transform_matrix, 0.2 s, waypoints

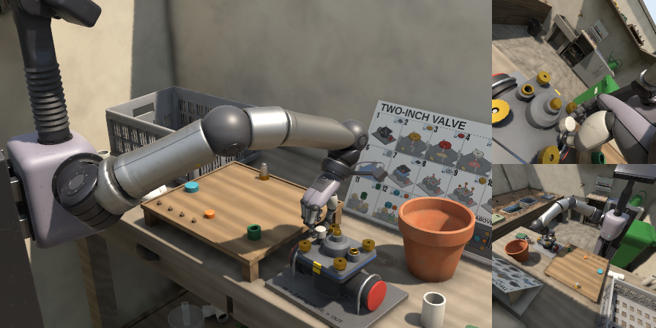R 473 -328 135, 1 1 -100, -99 -10 -1, 12, tips 11 22 104, 13 58 105, 6 37 60, -9 34 53. Base. Camera -179 -1133 768, 47 78 -42, 85 -53 -4
matrix: 0.105 -0.994 0.008 0.473 -0.994 -0.105 0.008 -0.328 -0.007 -0.008 -1.000 0.135; gripper: 0.012; thumb: 0.011 0.022 0.104; index: 0.013 0.058 0.105; middle: 0.006 0.037 0.060; ring: -0.009 0.034 0.053
base: 0.000 0.000 0.000

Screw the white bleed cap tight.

matrix: 0.636 -0.771 -0.001 0.472 -0.771 -0.636 0.004 -0.328 -0.003 -0.002 -1.000 0.135; gripper: 0.009; thumb: 0.012 0.026 0.104; index: 0.012 0.055 0.105; middle: 0.005 0.037 0.062; ring: -0.009 0.034 0.055
